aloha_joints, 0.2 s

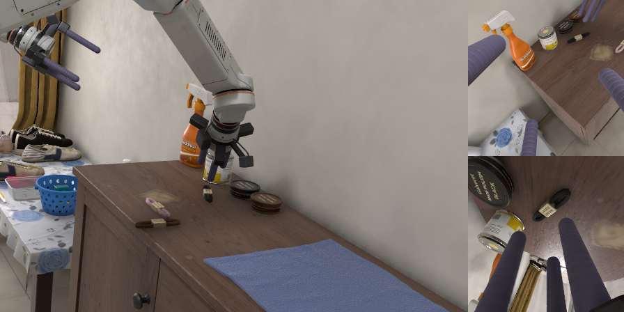R joints 121 -13 5 72 62 -42 16, 762 31 886, 24 50 -84, -44 -71 -55, 44. L joints 47 109 121 130 -34 -13 124, 556 356 1040, 76 -51 -40, -59 -80 -10, 116. Torso joints 714. Camera 6 -1045 1304, 58 77 -28, 81 -56 15
[0.821, 1.907, 2.104, 2.272, -0.594, -0.226, 2.166, 1.00, 2.112, -0.228, 0.083, 1.263, 1.090, -0.733, 0.284, 0.38, 0.714]

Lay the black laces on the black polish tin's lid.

[0.825, 1.907, 2.100, 2.272, -0.592, -0.226, 2.164, 1.00, 2.069, -0.237, 0.095, 1.215, 1.033, -0.709, 0.261, 0.38, 0.714]
